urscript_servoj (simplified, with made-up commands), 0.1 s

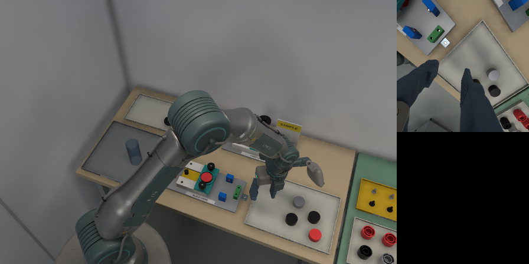R joints 29 36 107 0 36 110, 494 -261 104, 1 0 -100, 65 -76 1, 50. Torso joints 249. Base. Camera -148 -421 1261, 50 35 -79, 55 -84 -2
servoj([0.5141, 0.6286, 1.8698, 0.0020, 0.6306, 1.9121])
rq_move(112)
set_torso([0.249])
set_base([0.000, 0.000, 0.0000])

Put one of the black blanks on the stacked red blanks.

servoj([0.6010, 0.7169, 1.7219, -0.0072, 0.6968, 1.8323])
set_base([0.000, 0.000, -0.0001])
